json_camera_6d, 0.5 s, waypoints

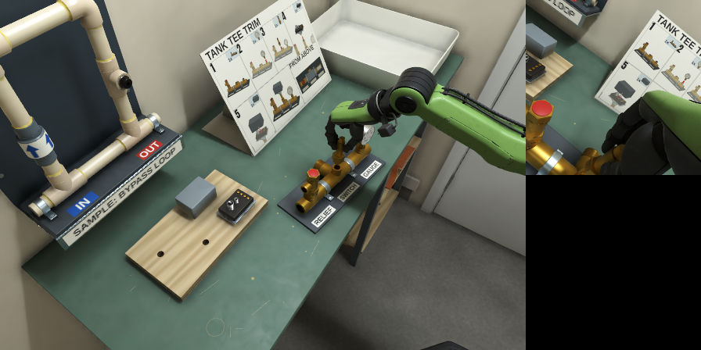R 180 -68 878, 1 63 78, -80 -47 39, 8, tips 15 36 124, 24 59 125, 6 59 125, -10 43 56. Base. Camera 773, -1 -64 -77
{"arm": {"position": [0.180, -0.068, 0.878], "rotation": [-0.606, 0.622, -0.495, -0.795, -0.466, 0.388], "gripper": 0.008, "thumb": [0.015, 0.036, 0.124], "index": [0.024, 0.059, 0.125], "middle": [0.006, 0.059, 0.125], "ring": [-0.010, 0.043, 0.056]}, "base": [0.000, 0.000, 0.000]}

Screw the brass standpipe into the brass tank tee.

{"arm": {"position": [0.181, -0.059, 0.887], "rotation": [-0.606, 0.622, -0.496, -0.795, -0.466, 0.387], "gripper": 0.000, "thumb": [0.016, 0.051, 0.119], "index": [0.023, 0.052, 0.122], "middle": [0.006, 0.052, 0.122], "ring": [-0.010, 0.042, 0.056]}, "base": [0.000, 0.000, 0.000]}
